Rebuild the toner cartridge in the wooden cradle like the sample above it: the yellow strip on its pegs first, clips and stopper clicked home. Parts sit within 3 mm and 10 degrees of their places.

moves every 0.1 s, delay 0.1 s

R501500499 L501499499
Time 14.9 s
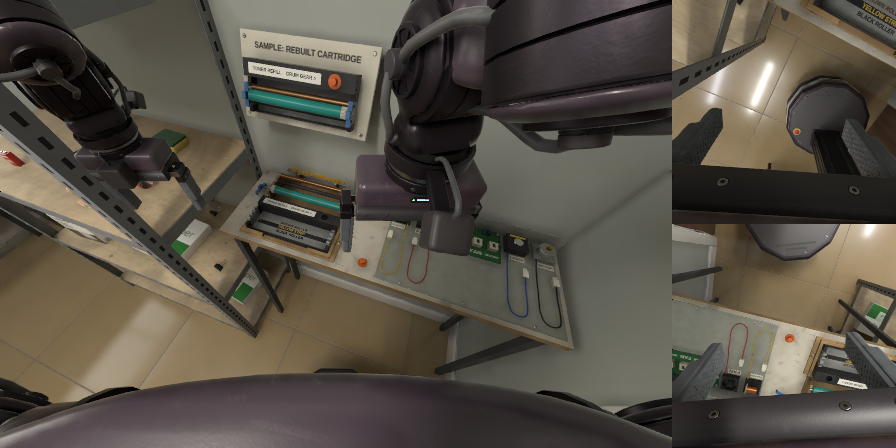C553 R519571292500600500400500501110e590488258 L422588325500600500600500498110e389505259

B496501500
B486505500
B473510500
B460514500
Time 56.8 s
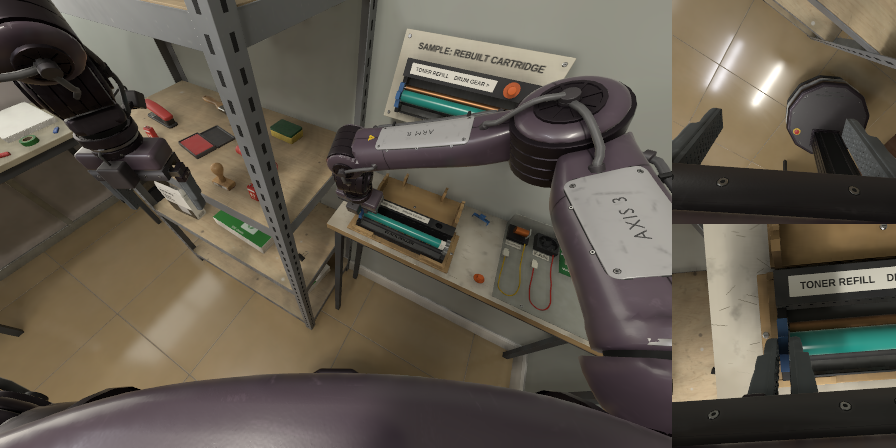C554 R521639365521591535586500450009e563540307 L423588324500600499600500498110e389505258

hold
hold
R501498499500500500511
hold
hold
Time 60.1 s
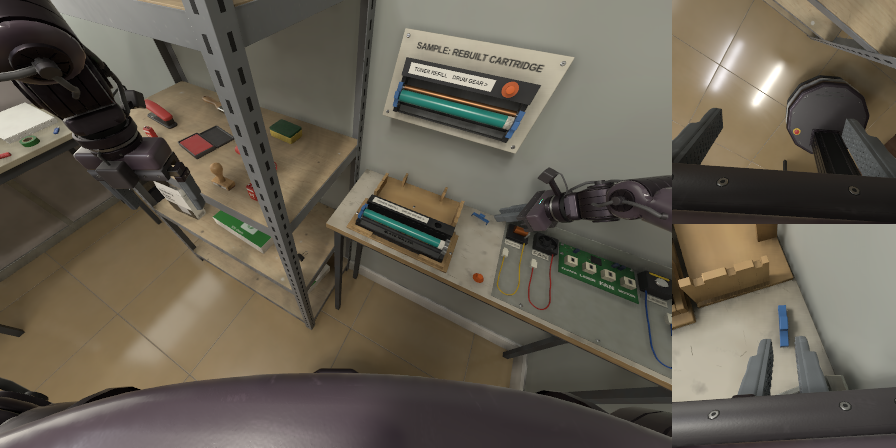C553 R617639358466580550572488568020e628550254 L422588325500600500600500498110e388505259

hold
R498499499
hold
R498499499
hold
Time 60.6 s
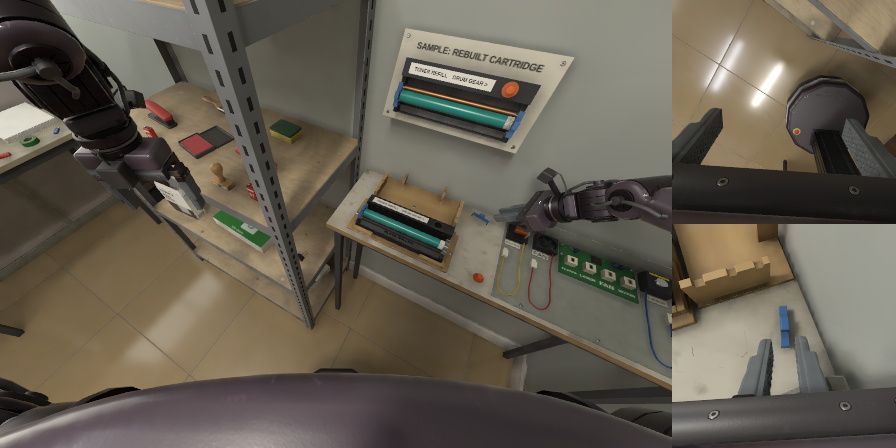C553 R616639358467580550572488568020e628550254 L422588325500600500600500498110e388505259

hold
R496507504500500499500
R493515509
R492518511
R492516510
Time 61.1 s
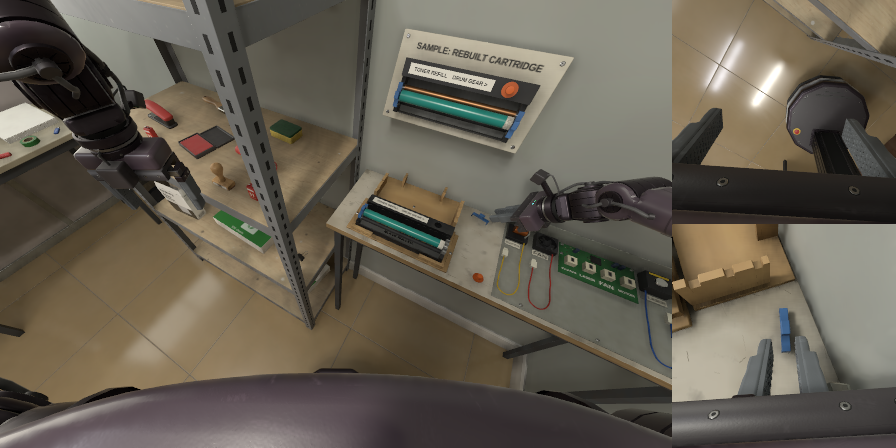C553 R615643361467580549572488568020e626552260 L422588325500600500600500498110e388505259

R494511507500501500500
R496506504
R498502501
hold
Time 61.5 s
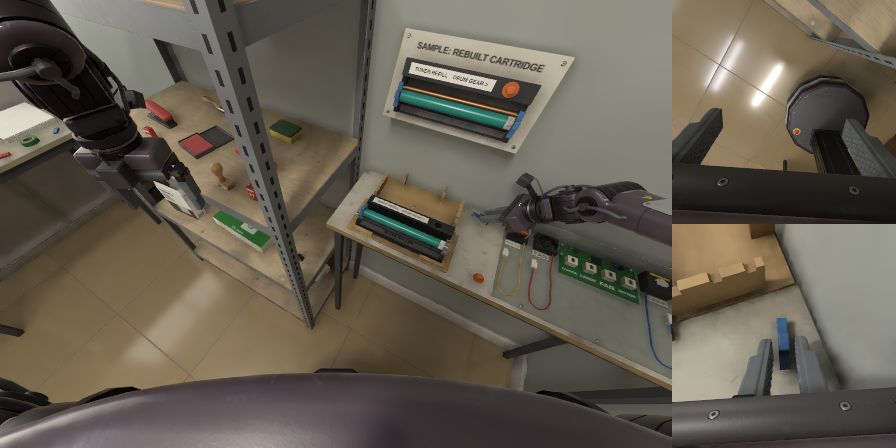C553 R612648364467581550573488568020e625553263 L422588325500600500600500498110e388505258

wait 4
R500498499
hold
hold
hold
R499499499500500500480
hold
hold
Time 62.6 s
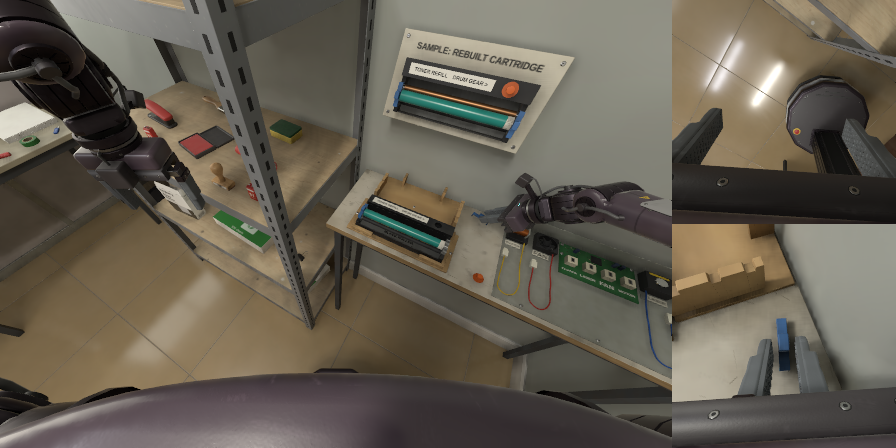C553 R613648364467580550573488567020e625553263 L422588325500600500600500498110e388505259

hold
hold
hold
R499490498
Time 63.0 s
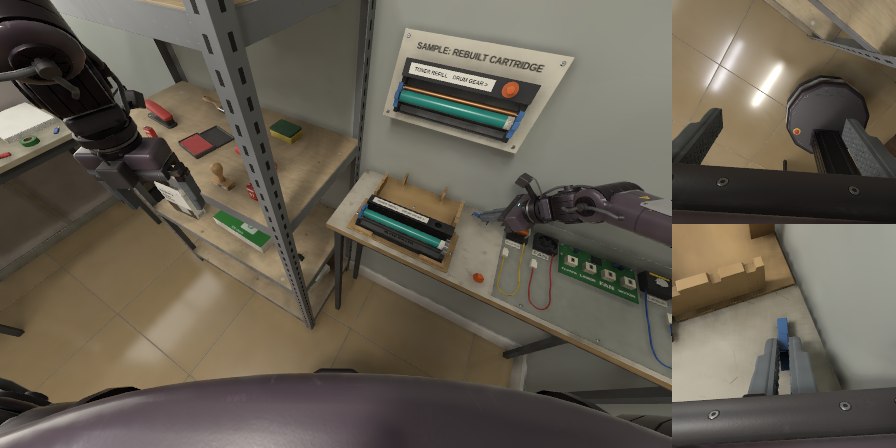C553 R613648364467580550573488567009e625553263 L422588325500600500600500498110e388505259

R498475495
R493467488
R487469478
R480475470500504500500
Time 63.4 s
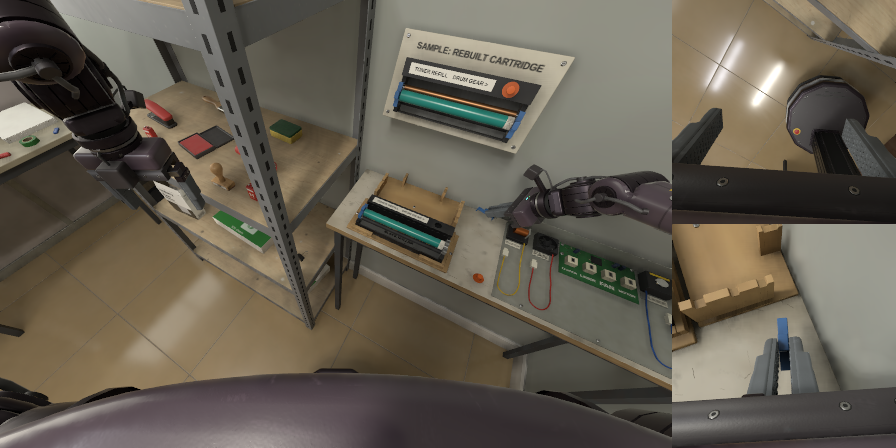C553 R610637359468580550573488567010e628550254 L422588325500600500600500498110e388505258

R474481467501511500500
R469488467501519500500
R465493467501527500500
R463495468501532501500
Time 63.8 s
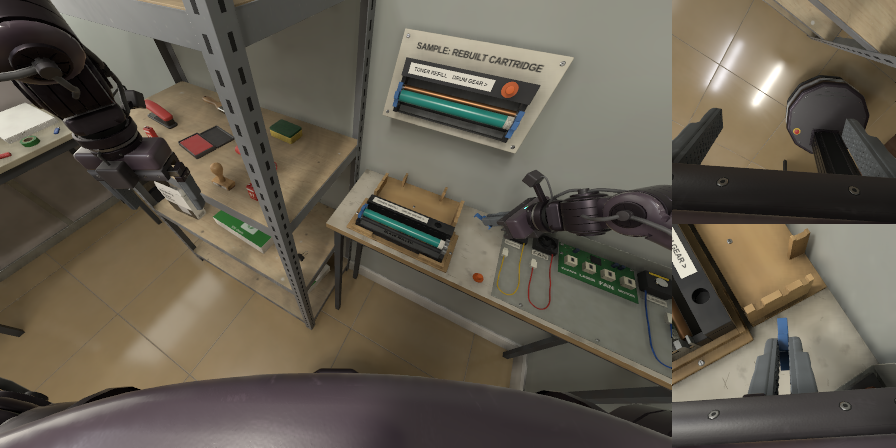C553 R597631345483580558589487544009e630553237 L422588325500600500600500498110e388505259

R462497471501534502500
R466498477501534502500
R474500485500530503500
R480501492500527504500
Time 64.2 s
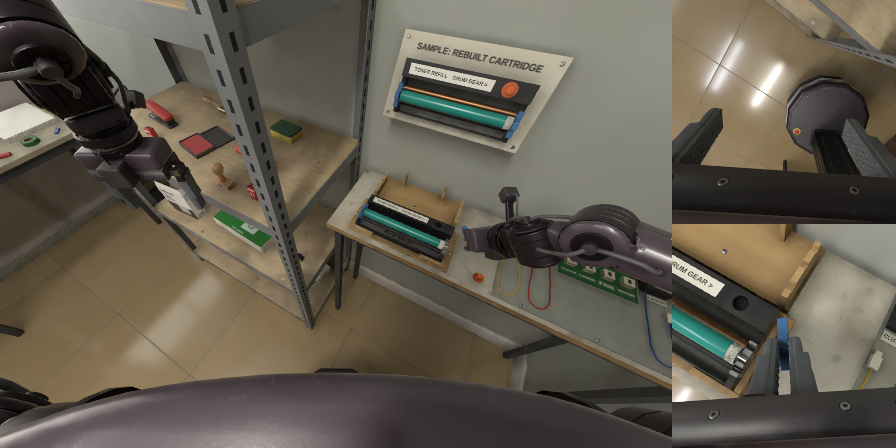C553 R583630336510579560599490496009e630552244 L422588325500600500600500498110e389505259

R483503494500526505500
R484506496500525505500
R485510498500525505500
R488509499500519504500
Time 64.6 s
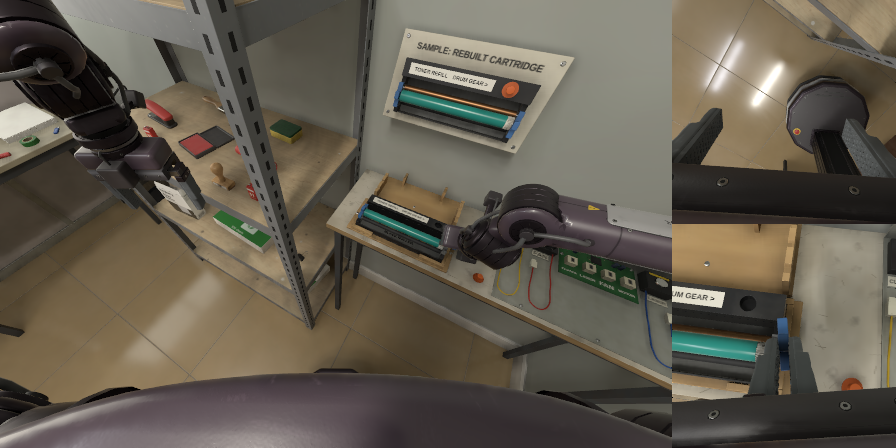C553 R575633334526580554591497459009e622549270 L422588325500600500600500498110e388505259

R493505499500511503500
R498502498500506502500
hold
hold
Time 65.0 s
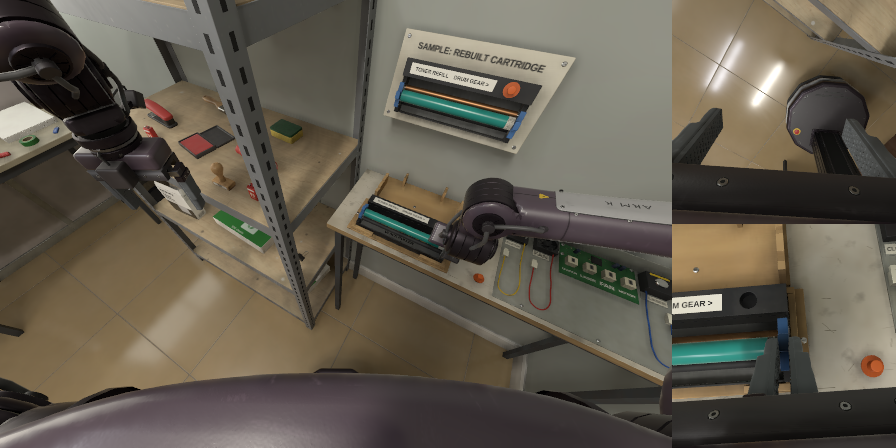C553 R574635334530581551586500450009e618550276 L422588325500600500600500498110e388505259

hold
hold
hold
R500500499
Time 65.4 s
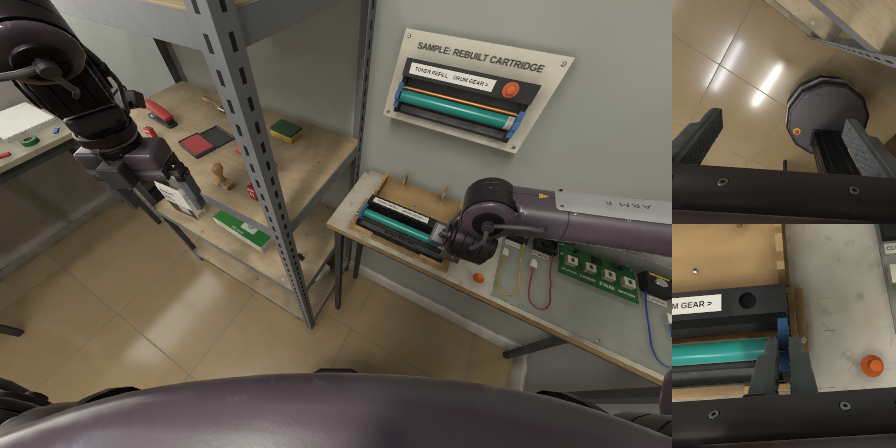C553 R574635334530581550586500450009e618550276 L422588325500600500600500498110e389505259

R501501499
hold
hold
R500501498
